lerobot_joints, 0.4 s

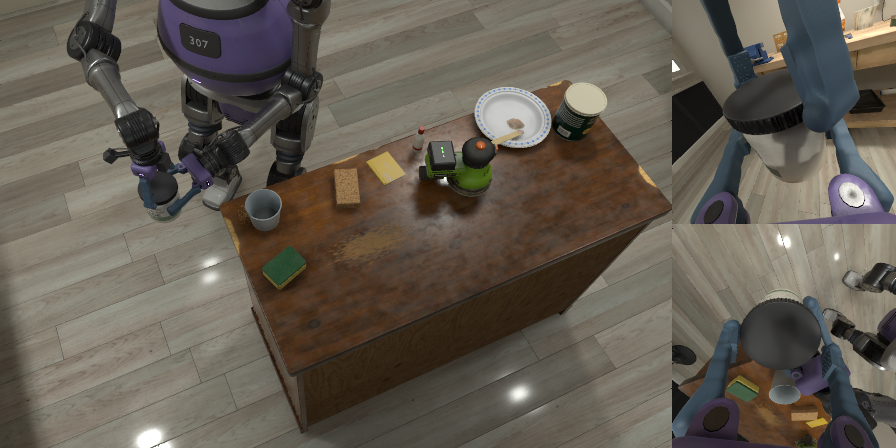R joints 73 -14 -61 47 -126 101 136, 560 79 174, 1 0 -100, -99 -12 0, 100. L joints 0 -2 -11 103 -135 27 -46, 563 77 125, 86 -50 -9, -50 -86 -1, 85. Torso joints 281. Camera 1164 724 1414, -46 -15 -87, -35 93 2
{"right_j1.pos": 72.8, "right_j2.pos": -14.1, "right_j3.pos": -60.6, "right_j4.pos": 46.8, "right_j5.pos": -126.2, "right_j6.pos": 101.0, "right_j7.pos": 135.7, "right_grip.pos": 100, "left_j1.pos": 0.5, "left_j2.pos": -2.5, "left_j3.pos": -11.3, "left_j4.pos": 102.5, "left_j5.pos": -135.4, "left_j6.pos": 26.7, "left_j7.pos": -46.0, "left_grip.pos": 85, "t1.pos": 281.4}

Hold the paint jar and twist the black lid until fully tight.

{"right_j1.pos": 78.6, "right_j2.pos": -6.0, "right_j3.pos": -67.4, "right_j4.pos": 62.2, "right_j5.pos": -112.2, "right_j6.pos": 105.1, "right_j7.pos": 145.8, "right_grip.pos": 100, "left_j1.pos": 1.0, "left_j2.pos": -1.6, "left_j3.pos": -10.3, "left_j4.pos": 102.9, "left_j5.pos": -134.4, "left_j6.pos": 27.2, "left_j7.pos": -45.3, "left_grip.pos": 75, "t1.pos": 281.2}
